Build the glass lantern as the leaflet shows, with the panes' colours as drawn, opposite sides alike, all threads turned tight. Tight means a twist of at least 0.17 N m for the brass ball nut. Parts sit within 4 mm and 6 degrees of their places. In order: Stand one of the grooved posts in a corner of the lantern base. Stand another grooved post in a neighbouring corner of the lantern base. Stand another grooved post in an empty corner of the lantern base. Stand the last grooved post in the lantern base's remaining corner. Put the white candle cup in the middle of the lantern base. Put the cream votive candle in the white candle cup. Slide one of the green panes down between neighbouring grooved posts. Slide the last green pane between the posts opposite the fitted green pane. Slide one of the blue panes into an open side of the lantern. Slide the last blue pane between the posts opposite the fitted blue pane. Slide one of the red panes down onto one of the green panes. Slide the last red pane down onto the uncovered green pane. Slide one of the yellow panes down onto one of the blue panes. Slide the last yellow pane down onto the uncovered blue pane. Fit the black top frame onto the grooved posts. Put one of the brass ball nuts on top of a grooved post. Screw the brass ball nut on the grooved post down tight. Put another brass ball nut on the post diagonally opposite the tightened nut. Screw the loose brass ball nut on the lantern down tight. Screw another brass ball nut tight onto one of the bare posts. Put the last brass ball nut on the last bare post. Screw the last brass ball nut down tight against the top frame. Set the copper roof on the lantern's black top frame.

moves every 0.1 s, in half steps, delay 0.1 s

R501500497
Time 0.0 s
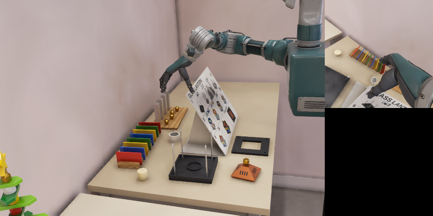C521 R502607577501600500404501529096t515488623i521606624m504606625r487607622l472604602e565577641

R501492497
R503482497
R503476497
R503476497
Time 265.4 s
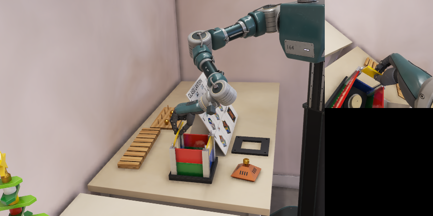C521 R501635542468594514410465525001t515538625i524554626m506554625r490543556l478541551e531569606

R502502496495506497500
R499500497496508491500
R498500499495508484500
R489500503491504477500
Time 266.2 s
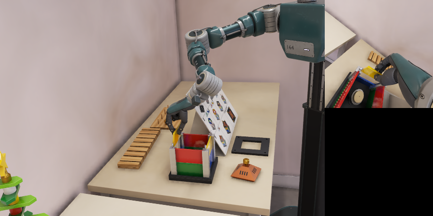C521 R498636543494600504405493531002t516537625i524554626m506554625r490543556l478541551e528569614

R500502500
R504500500498500499500
hold
R502498501
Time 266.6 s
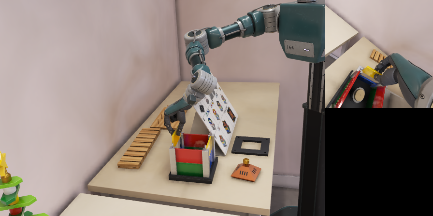C521 R498636543497600503405496531002t516538625i524554626m506554625r490543556l478541551e528569615

hold
hold
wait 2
R502498501
hold
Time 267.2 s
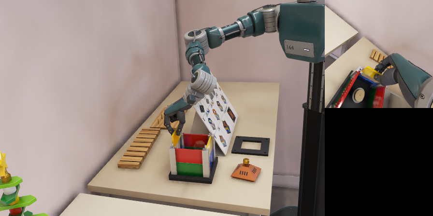C521 R498636543497600503405496531002t516538625i524554626m506554625r490543556l478541551e528569615

hold
hold
R504510500
R504524500
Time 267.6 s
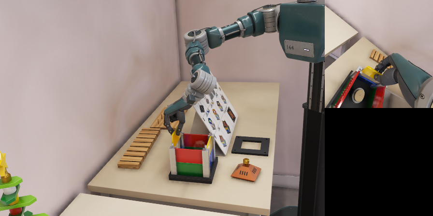C521 R497637543497600503405496531002t516538625i524554626m506554625r490543556l478541551e528570615

R503536499
R503540499e506516489
R503536499
R503526499
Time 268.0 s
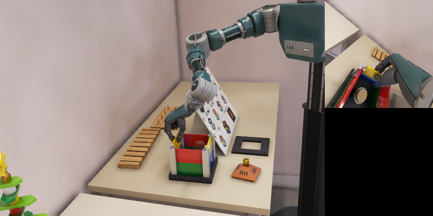C521 R498645544497600503405496531002t516538625i524554626m506554625r490543556l478541551e529572614

R503520499
R503514499
R503506499
hold
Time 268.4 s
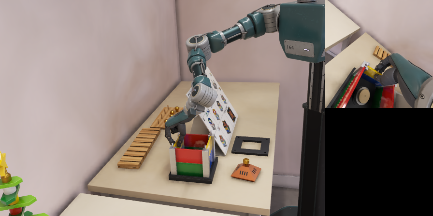C521 R497649543497600503405496531002t516538625i524554626m506554625r490543556l478541551e530575613

hold
R503500499t501506498i499496499m500498499
Rt499500500i500499500m500499500
Rt500499500i500501500m500501500
Rt500499500i500502500m500502500
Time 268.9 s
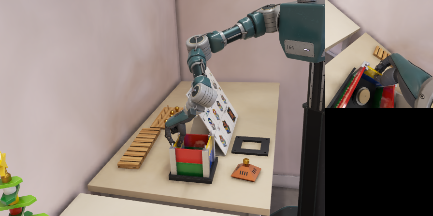C521 R497649543497600503405496531003t515536625i524554626m506555626r490543556l478541551e530575613

Rt500498500i500503500m500503500
Rt500497500i500503500m500503500
Rt500493500i500509500m500508500r500498503l500500502
Rt500495500r500497504l500499503
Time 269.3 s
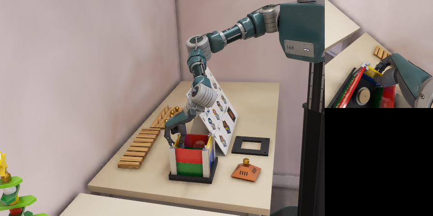C521 R497649543497600503405496531010t515533625i524558626m506558625r490543556l478541551e530575613

Rr500498507l501498506
Rm500501500l500499504
Rr500500504
Ri499499500l500500502
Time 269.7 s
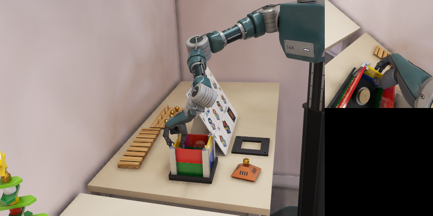C521 R497649543497600503405496531021t515529625i524565626m506564625r490540564l478540557e530575613

Rr500500502
hold
Rl501500501
hold
Rl500500501
R504490500
R504478500
R503460499
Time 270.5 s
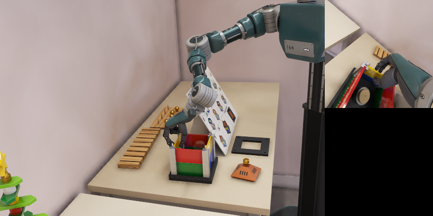C521 R498648543497600503405496531020t515529625i523564626m506564625r490540566l478540559e530575614

R503448499
R503448499e493472505
R502456501e494474503
R504472502
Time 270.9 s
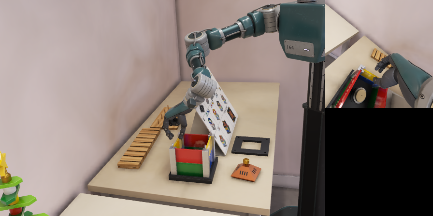C521 R497638543497600503405496531020t515529625i523564626m506564625r490540566l478540559e528569615

hold
hold
R504498497
R504498497
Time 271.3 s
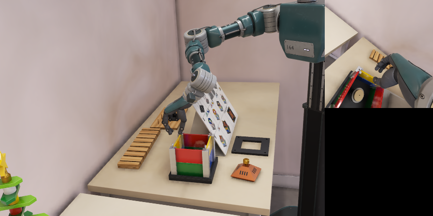C521 R498635544497600503405496531020t515529625i523564626m506564625r490540566l478540559e528568616

Rt500499500i500502500
Rt499490501i499513502m499492494
Rt499476502i497527502m499481477
Rt500466499i496534498m500481461
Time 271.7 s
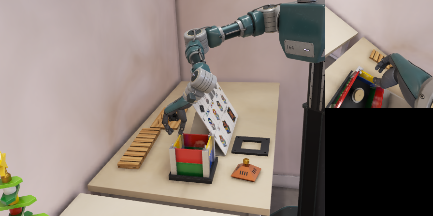C521 R498635543497600503405496531028t514523626i523573628m505558621r490540566l478540559e528568615

Rt501470496i495527495m501490460
Rt501482496i494514496m501498478
Rm500499492
Rm500500496
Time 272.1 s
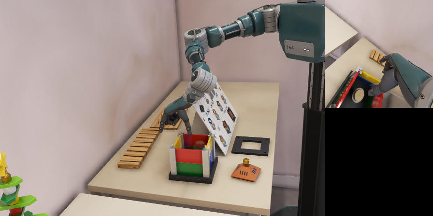C521 R498635543497600503405496531070t515489623i516605624m506543578r490540566l478540559e528568615

hold
Rm500501498
hold
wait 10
R520498506500494500500t500508502i500498501
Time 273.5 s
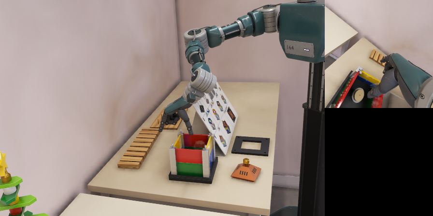C521 R498635543497600503405496531072t515488623i515605624m506543574r490540566l478540559e528568615

R537496511500486500500t500514502i500492502
R546496515500474500500t500515499i500489501
R546496515500464500500t500512495i500488500
R549496514500452500500t500510488i500489493e493486548
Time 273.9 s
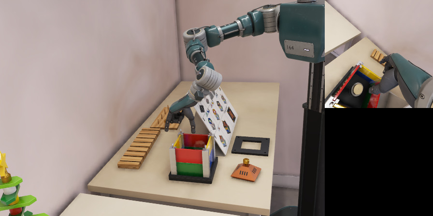C521 R505635546497600502402496517051t515503624i515595626m506543574r490540566l478540559e527568623

R553496514500442500500t500510484i500488485e494480555
R552494513500436500500t500505491i501489484
R551496515500430500500t500505493i500497492
R552496516500418500500t500502498i500499498e503482581
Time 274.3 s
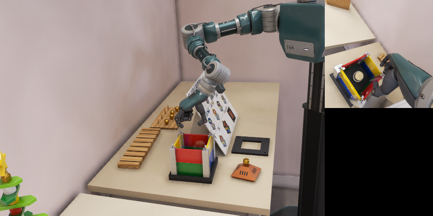C521 R515634549496600501403496474032t516514609i516578609m506543574r490540566l478540559e526564636

R560496518501406498500t500503499i500499500m500500499e506474587
R564494520499400497500t500501499i500498498m501500500e511468583
R564494520499398497500t500502499i500499500m501500500e512462572
R560494518498404499500t501504499i501497499m500500498r500500498l501500499e510456546
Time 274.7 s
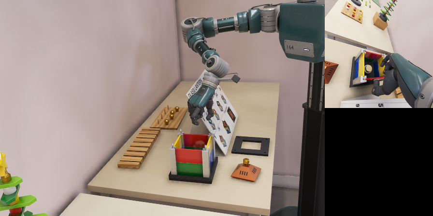C521 R525634552497600500435497424028t516517607i516578609m506544574r490540566l478540559e527559649

R556496514498412499500t501506499i501495499m499500497r500500497l501500497
R548496512501424498500m500500497r500500497
R538496509501440498500t500496501i500502500m500500502r500500502l500500502e499428477
R530498507500450500500t499495501r500500502l500500502e499444477
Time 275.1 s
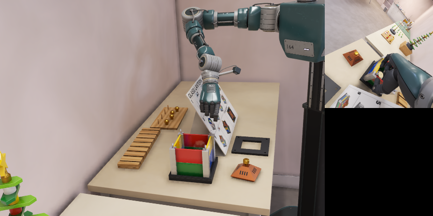C521 R538633556498600498500498400020t517523606i517573607m506544571r490540563l479540557e528545653

R528498508500454500500r500500502e500490491
R532498508500450500500r500500501l500500501e500536513
R541500512500438500500
R546502515500426500500
